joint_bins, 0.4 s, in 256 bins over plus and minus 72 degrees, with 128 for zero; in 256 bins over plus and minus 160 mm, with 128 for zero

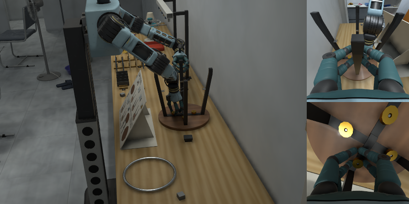R joints 48 -1 -105 53 -125 54 -39, 400 28 43, 8 3 -100, 36 -93 0, 0, tips 19 -8 129, 19 8 129, -19 18 132, -19 -18 132. L joints 42 44 -66 60 -39 76 156, 460 160 251, -14 -93 -34, -99 15 0, 14, tips 18 14 130, 19 -16 131, -19 -16 130, -19 15 130. Torso joints 918. Base. Camera 62 -1725 1025, 10 88 -46, 99 -14 -5

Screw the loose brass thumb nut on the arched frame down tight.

128 128 128 128 128 128 128 16 128 116 133 128 144 136 128 142 137 128 114 137 128 128 128 128 128 128 128 0 128 128 128 128 128 128 128 128 128 128 128 128 128 128 128 128
